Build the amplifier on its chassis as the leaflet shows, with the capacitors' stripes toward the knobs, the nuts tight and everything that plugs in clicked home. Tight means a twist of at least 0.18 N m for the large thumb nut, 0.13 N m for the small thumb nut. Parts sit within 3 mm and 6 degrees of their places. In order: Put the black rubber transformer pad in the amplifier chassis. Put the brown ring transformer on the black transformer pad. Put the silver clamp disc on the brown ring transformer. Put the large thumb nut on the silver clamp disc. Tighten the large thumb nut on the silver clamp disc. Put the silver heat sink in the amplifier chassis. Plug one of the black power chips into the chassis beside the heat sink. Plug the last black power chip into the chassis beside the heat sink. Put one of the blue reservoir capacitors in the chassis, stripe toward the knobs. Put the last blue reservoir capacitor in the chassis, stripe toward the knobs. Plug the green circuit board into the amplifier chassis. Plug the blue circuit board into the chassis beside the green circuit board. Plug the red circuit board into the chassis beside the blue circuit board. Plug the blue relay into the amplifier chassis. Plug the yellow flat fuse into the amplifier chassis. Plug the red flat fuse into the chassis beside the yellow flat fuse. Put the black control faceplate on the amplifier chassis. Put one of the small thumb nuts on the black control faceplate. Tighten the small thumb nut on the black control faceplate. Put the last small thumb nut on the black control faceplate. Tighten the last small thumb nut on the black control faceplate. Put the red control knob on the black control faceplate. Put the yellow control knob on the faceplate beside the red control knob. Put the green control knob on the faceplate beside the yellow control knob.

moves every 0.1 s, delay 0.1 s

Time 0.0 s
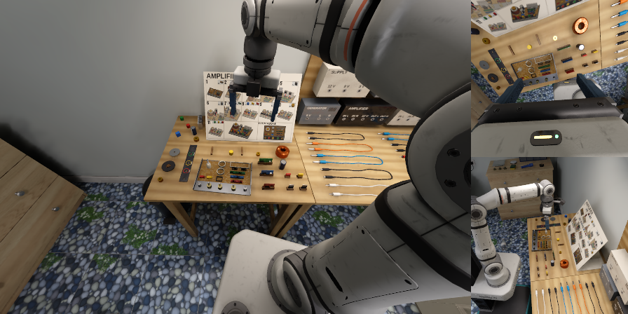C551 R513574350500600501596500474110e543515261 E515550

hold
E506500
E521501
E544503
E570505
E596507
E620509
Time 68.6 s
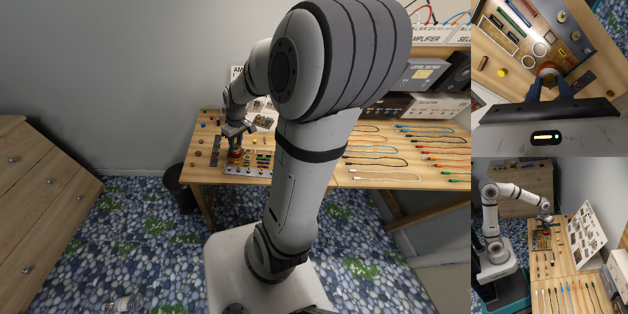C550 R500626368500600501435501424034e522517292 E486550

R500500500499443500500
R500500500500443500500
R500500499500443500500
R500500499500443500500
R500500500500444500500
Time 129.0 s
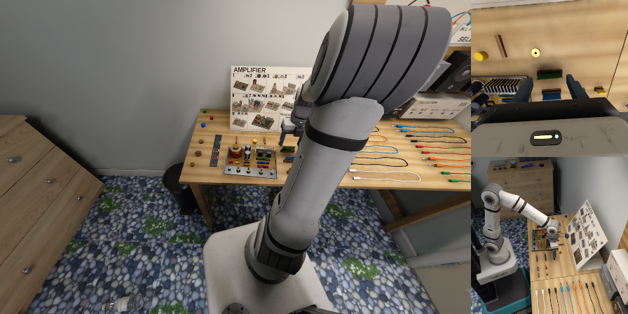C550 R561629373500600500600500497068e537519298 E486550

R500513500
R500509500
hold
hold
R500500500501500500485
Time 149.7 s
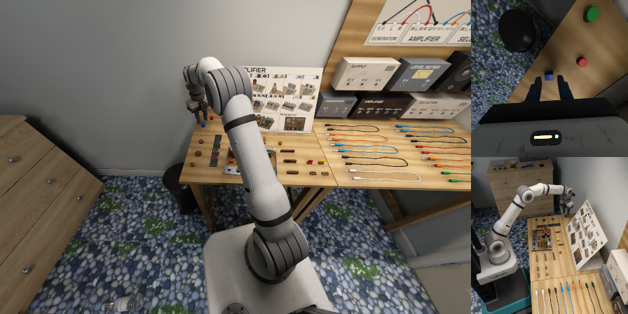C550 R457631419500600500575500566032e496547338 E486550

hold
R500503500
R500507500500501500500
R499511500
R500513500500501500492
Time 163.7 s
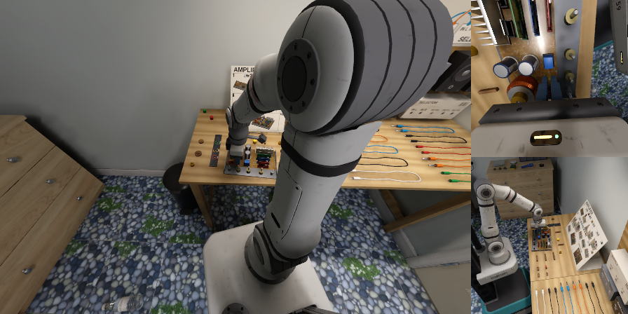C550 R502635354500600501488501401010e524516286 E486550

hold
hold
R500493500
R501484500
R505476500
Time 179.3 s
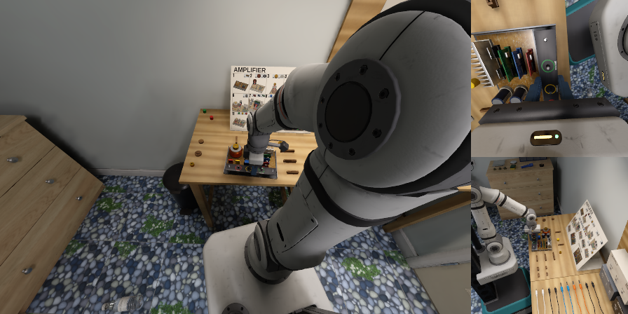C550 R519632342501600500488500401033e529515271 E486550

hold
hold
hold
R500493500
R501485501
R505479506
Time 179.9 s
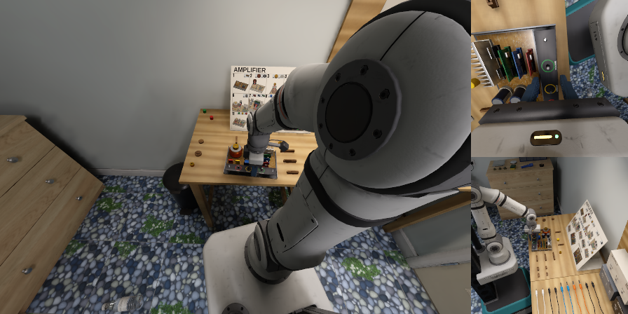C550 R519632342501600500488500401043e529515270 E486550

R511478513500500500487
R521482525
R529489536
R534495542
R535498543
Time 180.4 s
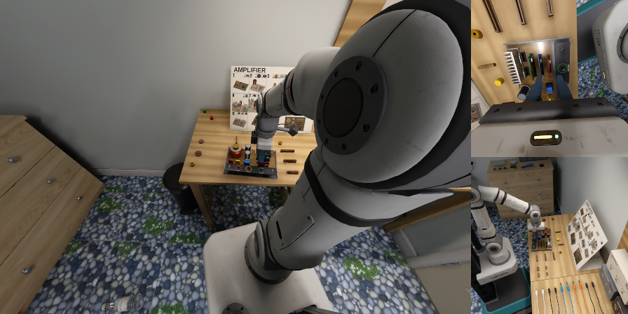C550 R527622352500600500488500401030e528515273 E486550

R535500542500499500500
R536502543
R536505543
R534509541
R528516534
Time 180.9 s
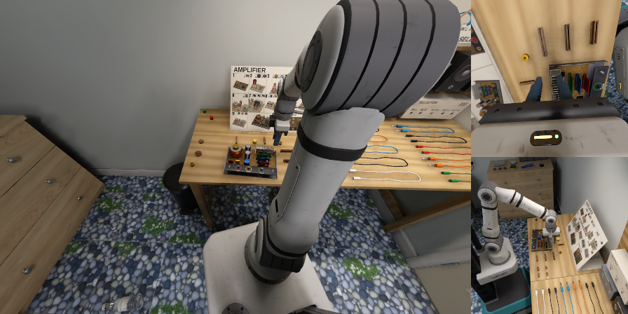C550 R546623375500600499489499401030e532517295 E486550

R521521525
R511520514
R504515505
R500507501
hold
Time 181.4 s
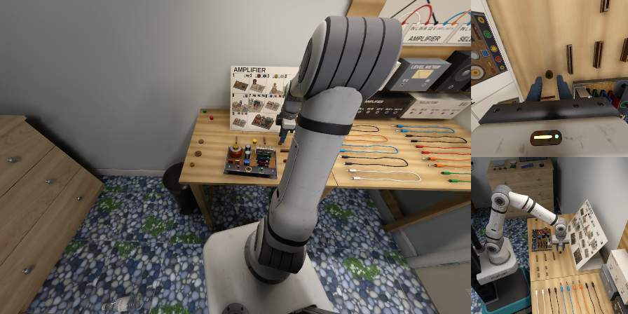C550 R555631386500600499489499401030e537522309 E486550

hold
hold
R500504500
R500509500
R500513500
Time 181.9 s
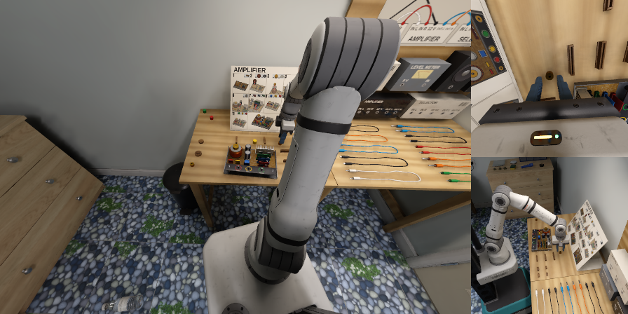C550 R555634386500600500489500401030e537523310 E486550

R500514500501500500492
R500512499
R501507500
R501503500
R500501500
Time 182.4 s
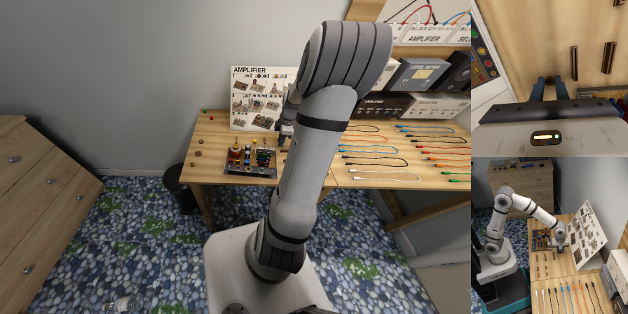C550 R555639386500600500489501401022e538524312 E486550

hold
R500500500500500500487
hold
hold
hold
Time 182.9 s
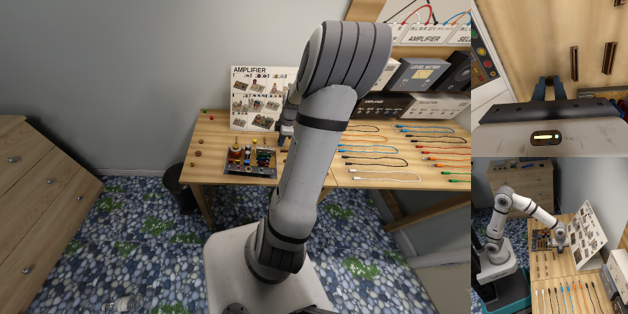C550 R555639386500600501489501401016e538524313 E486550

R500500500500500500493
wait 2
R500492500
R498483499500499500500
R492472495500490500500
R484466489500479500500
R472469481500472500500
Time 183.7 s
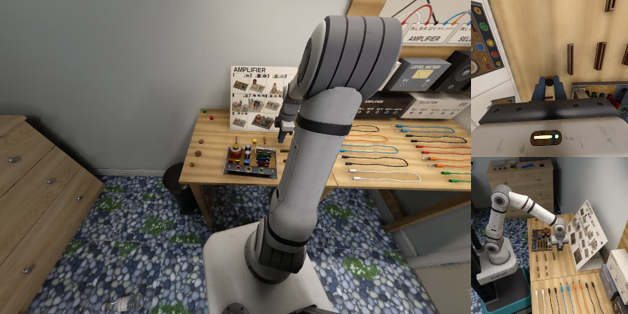C550 R553631384500600501499501400016e536522308 E486550

R461477474499470500500
R454486470499469500500
R453491468499468501500
R452496467500468501500
R452499468500468501500
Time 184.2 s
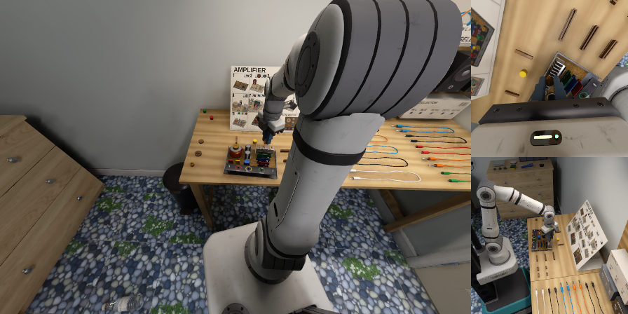C550 R531621370501600501552500415016e529516290 E486550

R452500468499468501500
R452500468499468501500
R452501468499468501500
R453502468500469501500
R458507472500472501500
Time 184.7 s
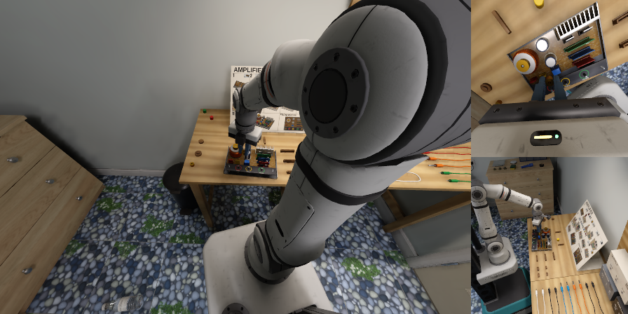C550 R506621353500600501591500458016e527515277 E486550

R466511477499476501500
R479514487499484501500
R491513495500491501500
R498508499
R500503499500499500500
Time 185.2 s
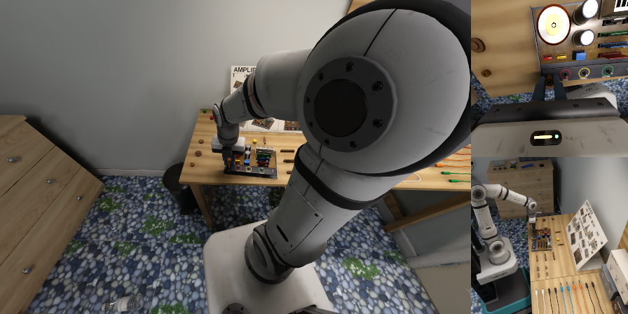C550 R494627345499600501599501488016e527515275 E486550

R500500500
hold
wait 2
R500502500
R499504500
R499507500
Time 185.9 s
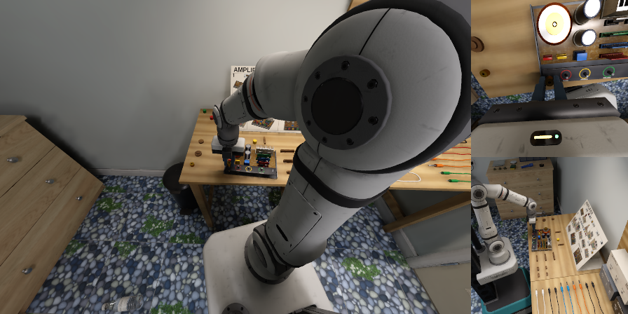C550 R494628345499600501599501488016e527515276 E486550

R500508500
R500506500
R500504501
hold
hold
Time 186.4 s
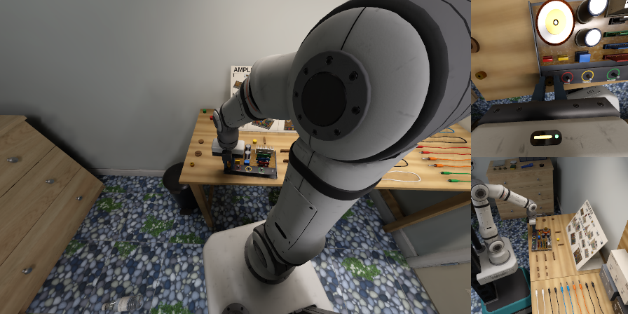C550 R494631345500600500599500488016e525515278 E486550

R500500500500511500500
R500500500500524500500
R500500500500537500500
R500500500500547500500
R500500500499552500500
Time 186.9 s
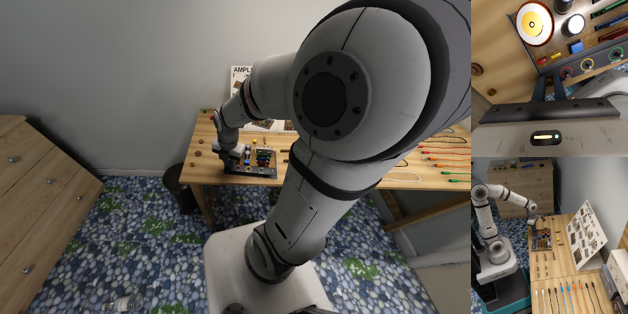C550 R494631345500600501582501442016e526515278 E486550

R500500500499554500500
R500500501500554500500
R500500501500553500500
R500500501500553500500
R500500501500553499500
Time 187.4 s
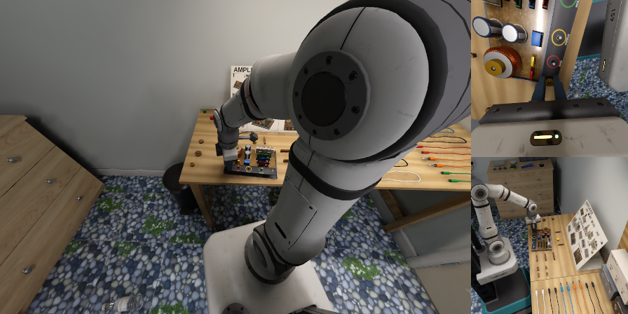C550 R494631345499600500508500400016e525515278 E486550

R500500501499554499500
R500500501499552500500
R500500501500543500500
R500500501500531500500
R500500501500517500500
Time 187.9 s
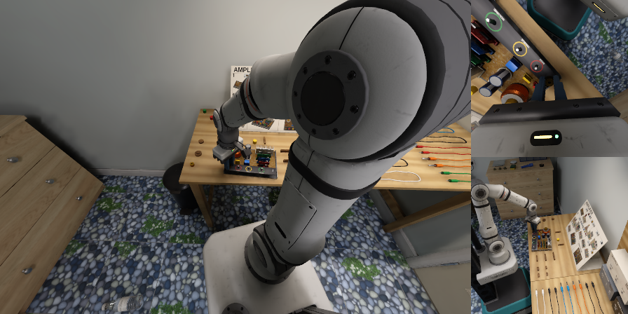C550 R494631345500600500429500430016e525515278 E486550

hold
hold
hold
R500500501500488500514
R500500501500475500506
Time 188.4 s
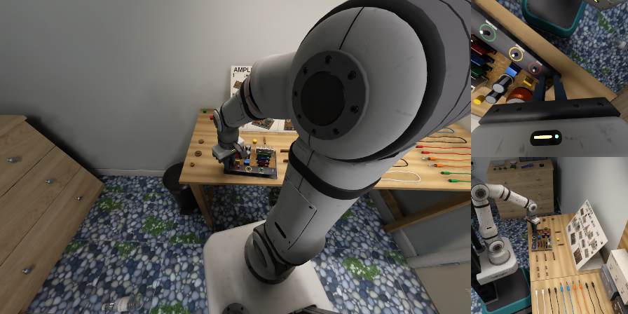C550 R494631345500600500423500436016e525515278 E486550

R500500501500461500500
R500500500500450500500
R500500500500445500500
R500500500500444501500
R500500500500444501500
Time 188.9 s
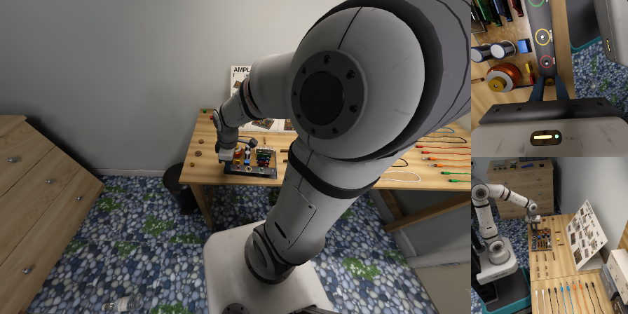C550 R494631345500600500493500400022e525515278 E486550

R500500500500444500500
R500500500501444500500
R500500500500445501500
R500500499500445501500
R500500500500444500500
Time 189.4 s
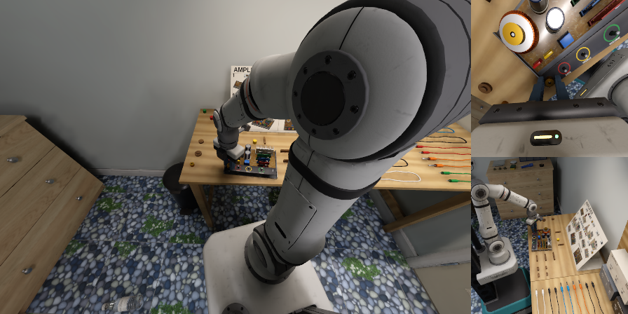C550 R494631345499600500581501441022e525515278 E486550

R500500500500444500500
R500500500500445500500
R500500500500445500500
R500499500500444500500
R500499500500444500500
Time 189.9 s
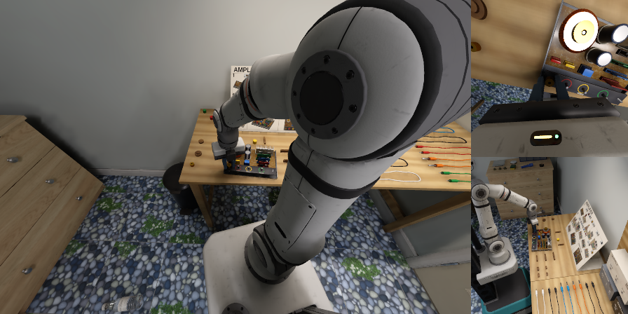C550 R494631345500600500593500538022e525515278 E486550

R500500500501444501500
R500500500501445501500
R500500500500445500500
R500500500500444500500
R500500500500444500500
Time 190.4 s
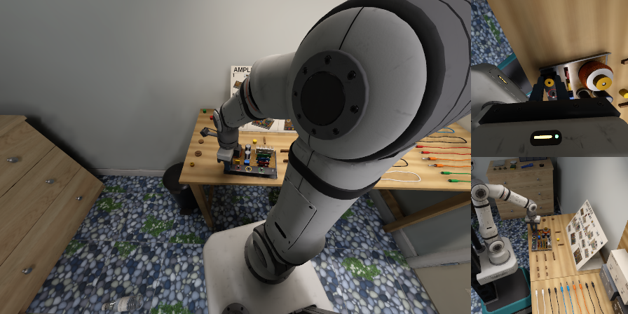C550 R493631345499600500507500600022e525515278 E486550

R501500500500445500500
R500500500500445500500
R500500500501444500500
R500499500501446501488
R500499500500456501500
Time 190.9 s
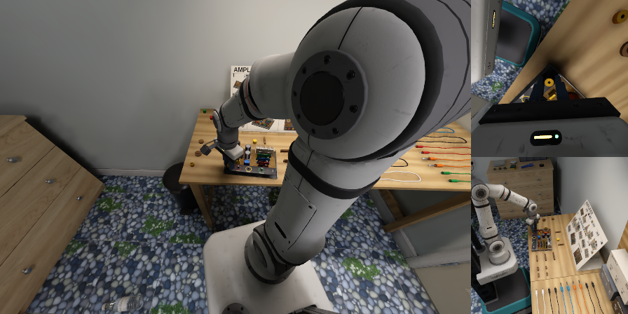C550 R494631345500600500425500566022e525515278 E486550

R500500500500470500500
R500500500500493500500
R500500500500517500500
R500500500500537500500
R500500500500549500504
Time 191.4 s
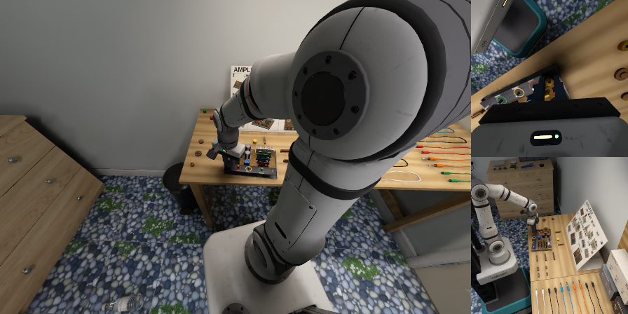C550 R494631345500600500415500553017e525515278 E486550

R500500500500555499500
R500500500500556499500
R500500500500556500500
R500500500499555500500
R500500501499555500500
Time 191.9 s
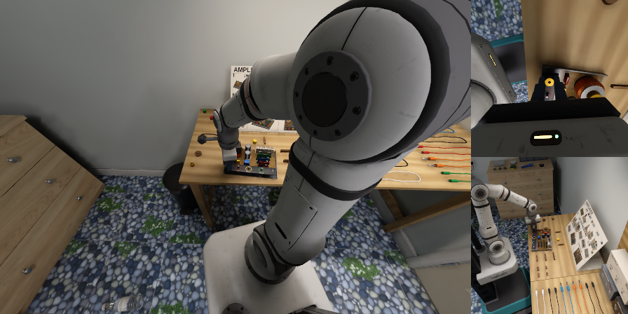C550 R494631345500600501498499600017e525515278 E486550

R500500501500556500500
R500500501500556500500
R500500501500556500500
R500500501500555500500
R500500501500555500500
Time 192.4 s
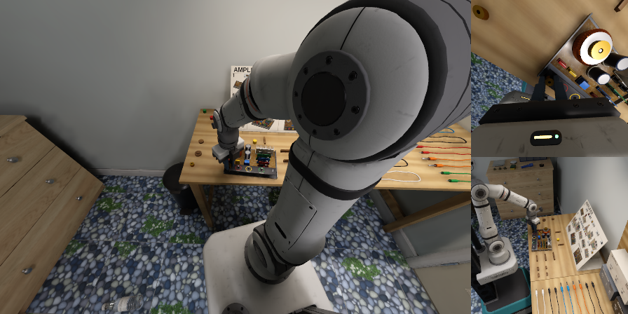C550 R494631345500600500584500554017e525515278 E486550

R500500501500556500500
R500500501500556500500
R500500501499555500500
R500500501499555500500
R500500501500556499500
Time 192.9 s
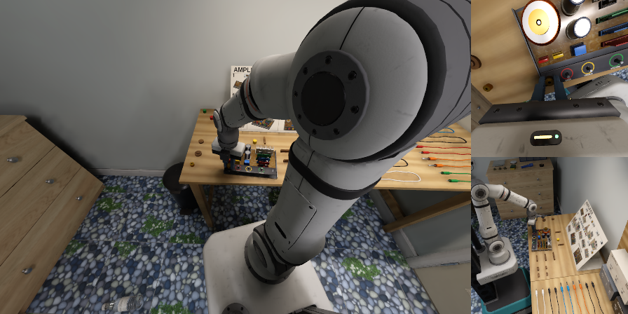C550 R494631345499600500586500449017e525515278 E486550

R500500501500556499500
R500500501500556500500
R500500501500555500500
R500500501500555499500
R500500501500556499500
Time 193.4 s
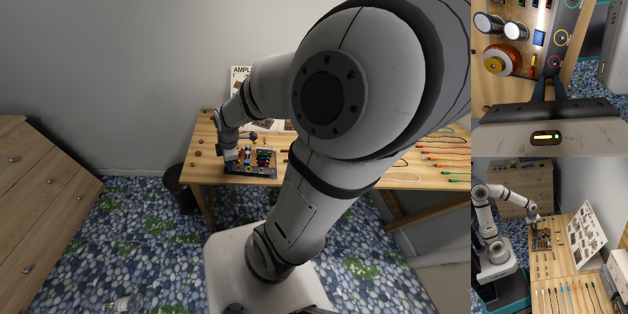C550 R494631345499600500512500401017e525515278 E486550

R500500501500556500500
R500500501500554500500
R500500500500544500500
R500500500500532500500
R500500500500518500500
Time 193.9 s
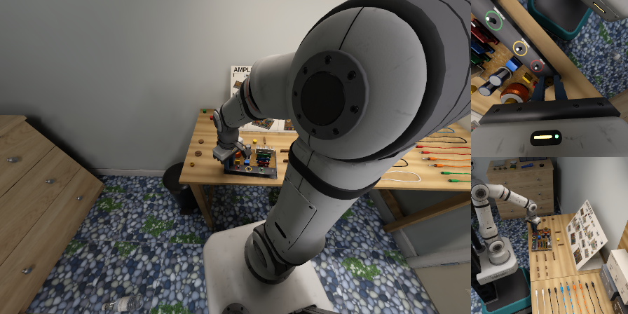C550 R494631345499600500429500429017e525515278 E486550

hold
hold
hold
R500500500500488500514
R500500500500475500505
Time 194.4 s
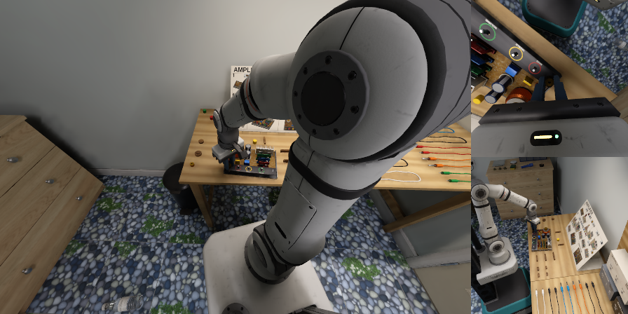C550 R494631345499600500423500436017e525515278 E486550

R500500500500461500500
R500500500500451500500
R500500500500446500500
R500499500500445500500
R500499500500444500500
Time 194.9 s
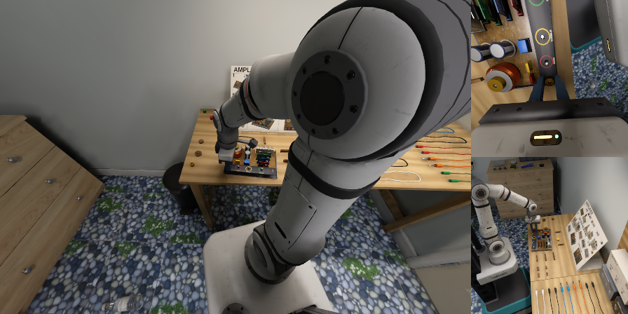C550 R494631345500600500493500400022e525515278 E486550

R500500500500444501500
R500500500500445501500
R500500500500445500500
R500500500500444500500
R500500500500444500500
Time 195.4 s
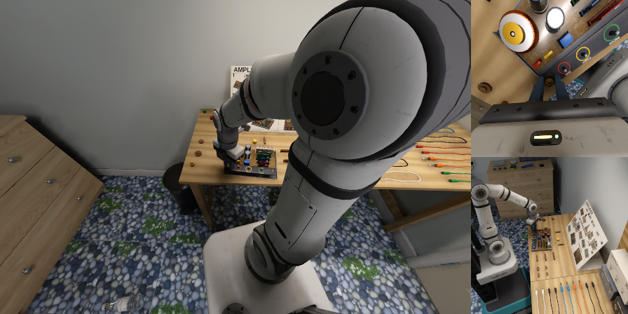C550 R493631345500600500581500442022e525515278 E486550

R500500500500445501500
R500500500500445501500
R501500500500444500500
R500500500501444500500
R500500500501445500500
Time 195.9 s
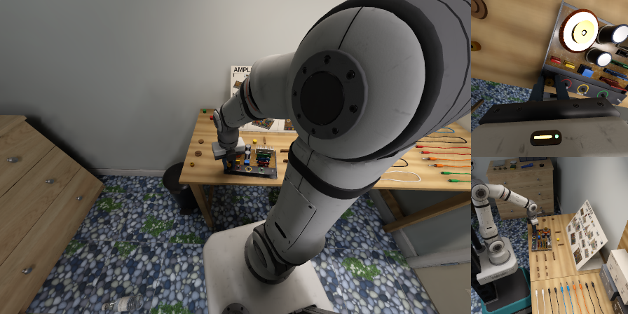C550 R494631345500600500592500538022e525515278 E486550

R500499500500445500500
R500499500500444500500
R500500500500444500500
R500500500500445500500
R500500500500445500500
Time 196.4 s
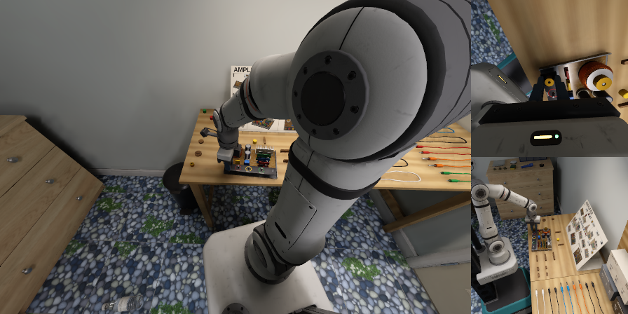C550 R494631345500600500507500600022e525515278 E486550

R500500500500444500500
R500500500500444501500
R500500500500445501500
R500500500501447500488
R500500500501455500500
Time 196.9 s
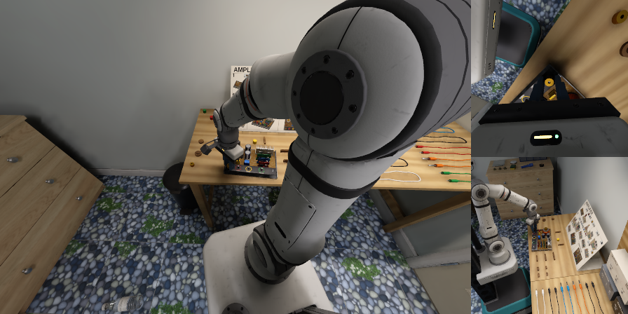C550 R494631345500600500425500567022e525515278 E486550

R500500500500469500500
R500500501500494500500
R500500501500517500500
R500500501500538500500
R500500501500550500500
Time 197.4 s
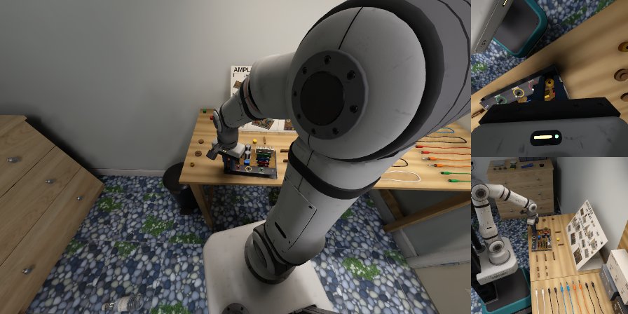C550 R494631345500600500420500560017e525515278 E486550

R500499501500556500504
R500499501500557500500
R500499501500557500500
R500499501500557500500
R500499501500557500500
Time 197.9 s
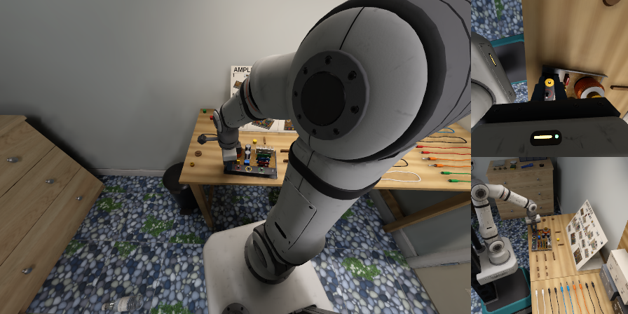C550 R494631345500600500497500600017e525515278 E486550

R500499501499556500500
R500499500499556500500
R500499500500557500500
R500499500500557499500
R500499500500556499500
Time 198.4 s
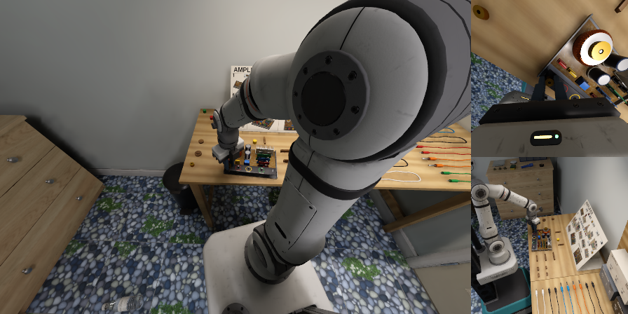C550 R494631345500600501584500554017e525515278 E486550

R500499500500555500500
R500499500500555500500
R500499500500556500500
R500499500500556500500
R500499500500556500500
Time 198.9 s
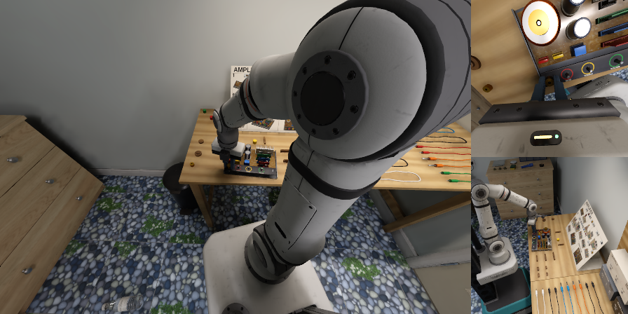C550 R494631345500600500591500458017e525515278 E486550

R500499500500556500500
R500499500500555500500
R500499500500555500500
R500499500500556500500
R500499501499556500500
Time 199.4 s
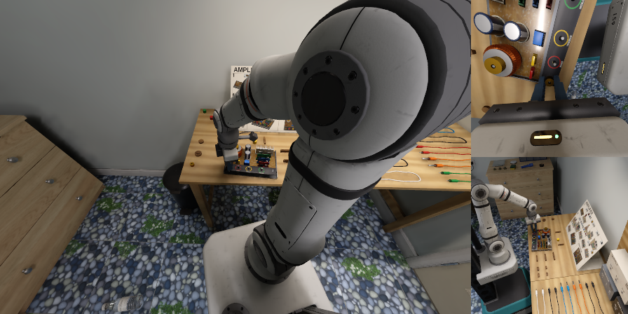C550 R494631345500600501512501401017e525515278 E486550

R500499501499555500500
R500499501500553500500
R500499501500544500500
R500499501500533500500
R500499501500518500500
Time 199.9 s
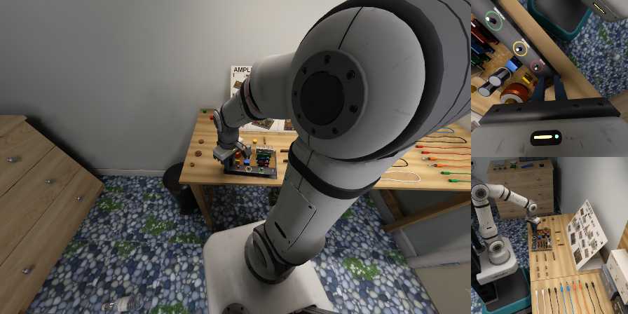C550 R494631345499600500429499429017e525515278 E486550

hold
hold
R500499501500488500515
R500499501500475500505
R500499501501461500500
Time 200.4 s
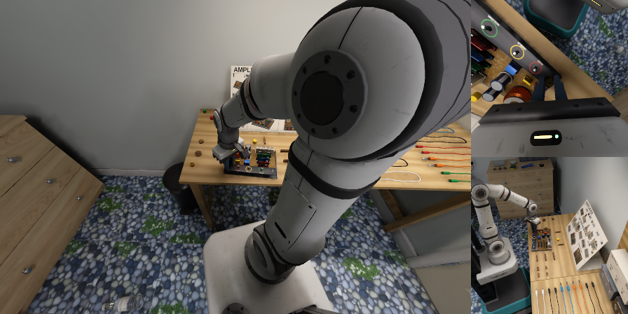C550 R494631345499600500430499429017e525515278 E486550

R500499501501450500500
R500499501500444500500
R500499500500444500500
R500500500500444500500
R500500500500444500500
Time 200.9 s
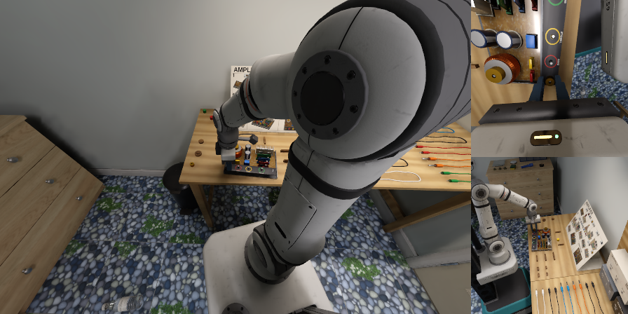C550 R494631345500600500513500401022e525515278 E486550

R500500500500444501500
R500500500500445501500
R500500500500445500500
R500500500500445500500
R500500500500444500500
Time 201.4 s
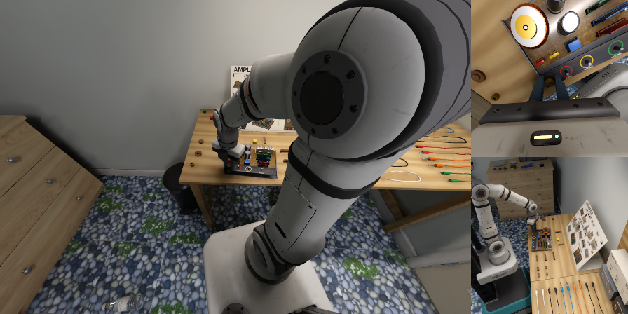C550 R494631345500600500595500468022e525515278 E486550

R500500500500444500500
R500500500500445500500
R500499500500445501500
R500499500500445501500
R500500500501444500500
